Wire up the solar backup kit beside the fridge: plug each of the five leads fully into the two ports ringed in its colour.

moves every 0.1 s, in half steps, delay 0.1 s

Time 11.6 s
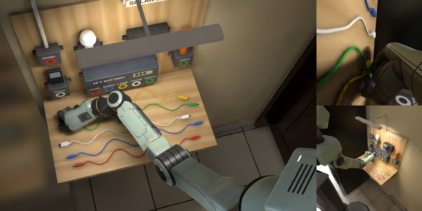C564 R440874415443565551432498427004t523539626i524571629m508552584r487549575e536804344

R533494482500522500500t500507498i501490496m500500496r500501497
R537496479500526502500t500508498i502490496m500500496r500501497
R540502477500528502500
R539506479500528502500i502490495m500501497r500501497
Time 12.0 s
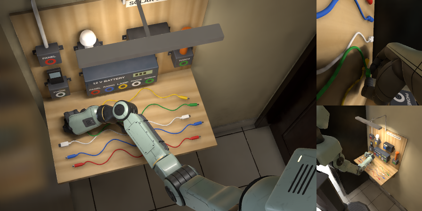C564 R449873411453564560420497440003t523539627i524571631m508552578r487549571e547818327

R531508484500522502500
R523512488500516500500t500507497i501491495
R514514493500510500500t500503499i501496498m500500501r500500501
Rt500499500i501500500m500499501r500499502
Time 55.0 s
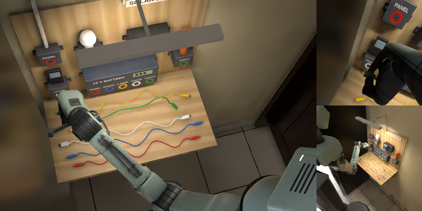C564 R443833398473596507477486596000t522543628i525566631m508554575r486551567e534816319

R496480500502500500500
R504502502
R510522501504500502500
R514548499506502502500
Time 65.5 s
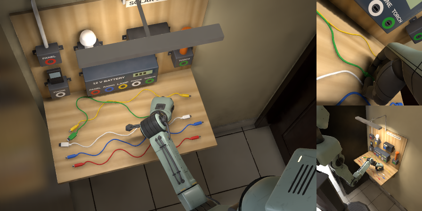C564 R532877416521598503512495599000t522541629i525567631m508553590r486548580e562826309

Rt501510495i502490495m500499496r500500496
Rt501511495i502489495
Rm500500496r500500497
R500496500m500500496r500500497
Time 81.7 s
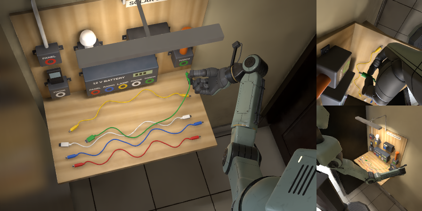C564 R552842443401510503510600500000t522542628i525566631m508554576r486552567e587804354

R494498525t501506498i501494497
R495500518t501505498i501495497
R497500512
R497500510
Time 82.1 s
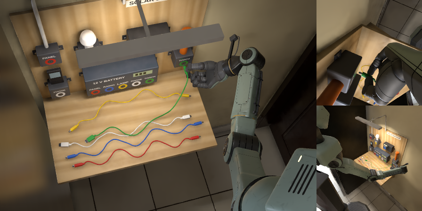C564 R550842448401510503510600500000t522542628i525566631m508554576r486552568e587801358

R497502510
R499502508
R499500508t502506498
Rt502507497i501493496
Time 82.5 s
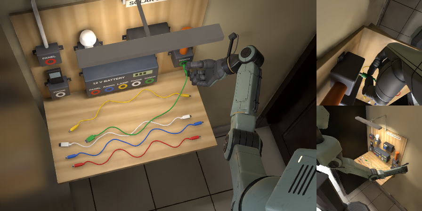C564 R550842450401510503510599500000t522542628i525566631m508554576r486552568e587799360

Rt502508497
R498500504t502509496i502491495
Rt502510496
Rt503513494i503487493m500500501
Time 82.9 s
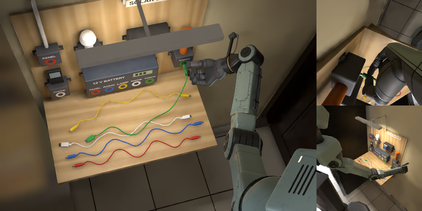C564 R550842450401510503510599500000t522542628i525566631m508554576r486552568e587799360

R499498508t504521488i504480486m500499502r500500501
R499496510t505526483i503475480m500499501
R497494514t506526483i500474479
R497498512t508527483i505472478r500500499
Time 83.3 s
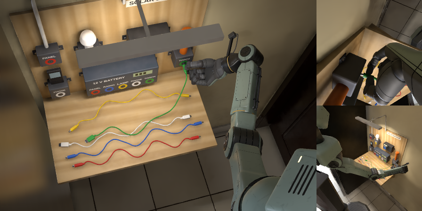C564 R550842451401510503510599500000t520544628i526567632m508554577r486552568e587798361

R497498512i506472479m500501499
R495500514
R493500517
R493500517
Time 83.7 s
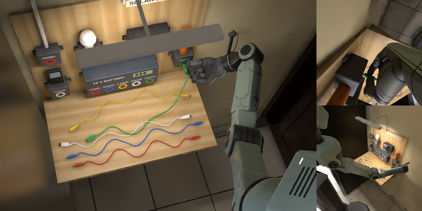C564 R550842452401510503510599500000t519544628i524566632m508554576r486552567e587796363

hold
R495500510t507527482
hold
hold
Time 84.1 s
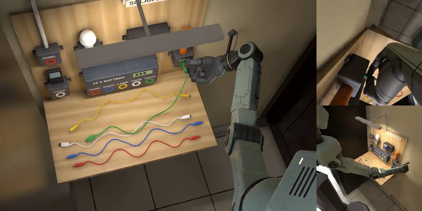C564 R549841453401510503510599500000t520543628i524566632m508554576r486552567e587796363

R496500506
R498500502500500500500t505521488i505478485
Rt502508497i502492496
Rt500499500i500501500
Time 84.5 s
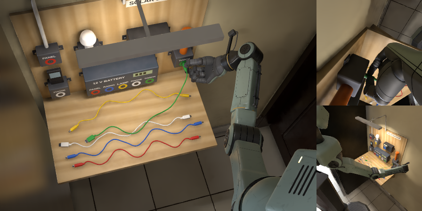C564 R549841453401510503510599500000t520543628i524566632m508554576r486552567e587796363

R498500502
Rt500499500
Rt500499500i500501500
Rt500496500i499503500
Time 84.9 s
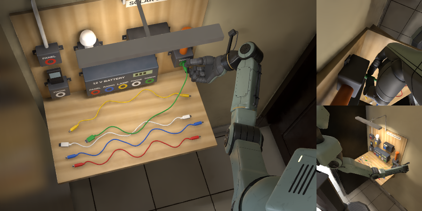C564 R549842453401510503510599500000t520542629i524568633m508554576r486552567e587796363

R498500498t501494500i499507499m500499504r500499503
Rt502495500i499507498m500498508r500499506
Rt502499500i500503498m500498509r500499507
Rt501502500m500499508r500499507
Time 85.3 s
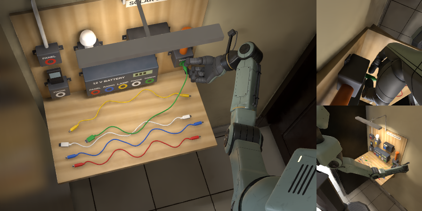C564 R549842453401510503510599500008t521537628i524574631m508553582r486550572e587796363

R502500494t501503500i500498500m499500506r500499506
R503500488t501498500i500502500r500498505
R509500481i500503500
R513498479
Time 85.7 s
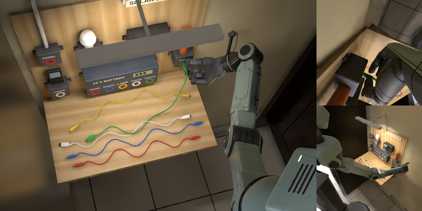C564 R550842451401510503510599500006t522538628i524575631m508552589r486549579e587798361

R521498478m500500501
R527496478
R530498472
R528498470
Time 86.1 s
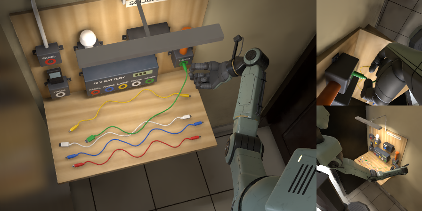C564 R555841446401510503510599500010t522536628i524577631m508552590r486548580e588802357

R517500481
hold
hold
hold
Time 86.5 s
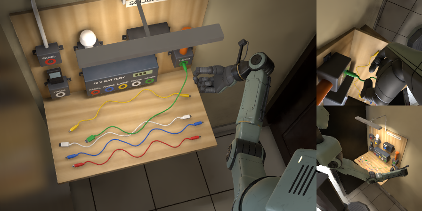C564 R558841443401510503510599500010t522536628i524577631m508552590r486548580e590804353

R504490500514494497500t500498500i500502500
R508480495532488494500t500495500i499505500
R508474493541484491500t500495500i499505500
R505472492545482489500t500496500i499504500
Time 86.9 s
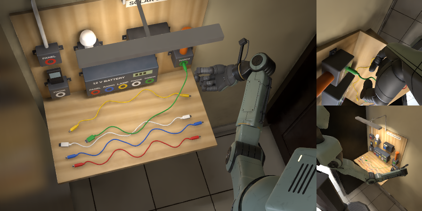C564 R559839442401514499513598516014t522533628i523580631m508552590r486548580e589806351

R499472490545478489500
R495474488543476491500
R493478488543474491500
R489480487543474489500
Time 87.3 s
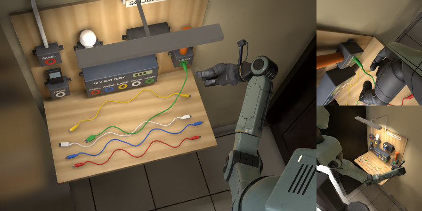C564 R558832439404526487515582556018t522530628i523583631m508552590r486548580e588811344

R483482485541472489500
R481482485541472489500
R479486483541470489500
R475490484539468489500
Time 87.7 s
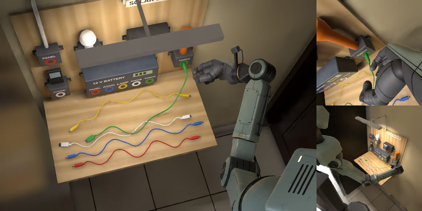C564 R555830436411539479508561579018t522530628i523583631m508552590r486548580e586813341

R471494486537468489500
R469496486537468491500
R467498484537466491500
R465500484537466491500
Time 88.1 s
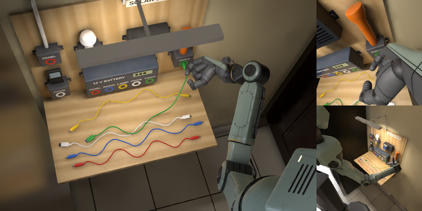C564 R549829432421554471490535593018t522530628i523583631m508552590r486548580e584815339

R463502485537466491500
R461504483537466491500
R457508483537466491500
R455510481537464491500
